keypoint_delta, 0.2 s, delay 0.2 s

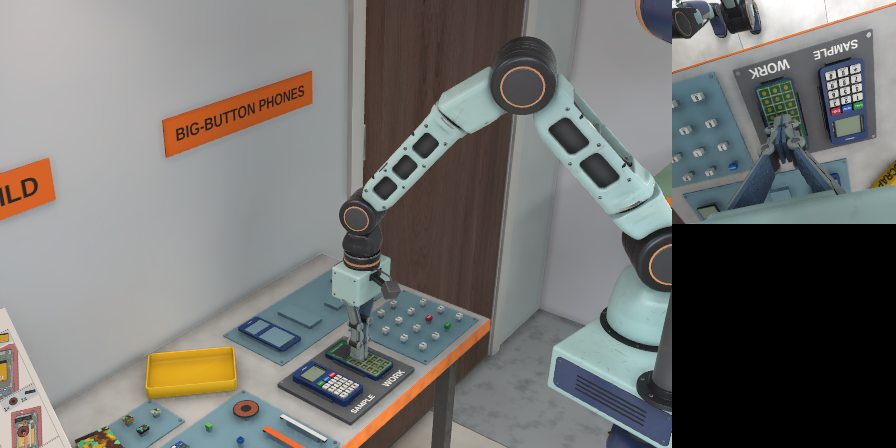R 45 864 1225, -1 100 0, -63 0 -78, 0. Base. Camera 898, 0 44 90, 100 0 0

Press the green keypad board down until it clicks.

R499497500502499500502499500 B500500500
